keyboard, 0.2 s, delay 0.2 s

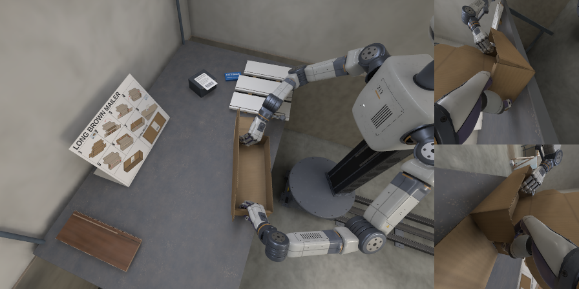R 131 942 571, -62 78 3, -5 0 -100, 0, tips 14 42 124, 16 54 125, 4 53 124, -13 50 122, -28 51 109. L 118 957 220, -50 85 17, -13 13 -98, 9, tips 14 -41 124, 21 -65 125, 4 -65 125, -12 -66 121, -28 -66 109. Base. Camera 982, 0 86 50, 100 0 0

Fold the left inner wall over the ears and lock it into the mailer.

L> r11 x9 thumb 1 -10 -6 index 0 5 -2 middle 0 2 -1 ring 0 1 0 little 0 1 0
